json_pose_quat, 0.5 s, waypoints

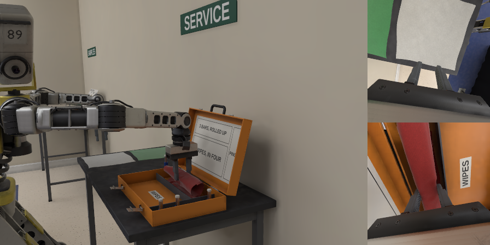R 577 -289 58, 1 -1 -100, -100 0 -1, 39. L 432 415 93, 0 -20 -98, -100 0 0, 36. Base. Camera 64 -1391 450, 42 89 -16, 90 -43 -3
{"right": {"position": [0.577, -0.289, 0.058], "rotation": [0.000, 0.708, -0.706, 0.004], "gripper": 0.039}, "left": {"position": [0.432, 0.415, 0.093], "rotation": [0.072, 0.702, -0.704, 0.073], "gripper": 0.036}, "base": [0.000, 0.000, 0.000]}

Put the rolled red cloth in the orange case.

{"right": {"position": [0.576, -0.289, 0.048], "rotation": [0.002, 0.708, -0.706, 0.003], "gripper": 0.030}}
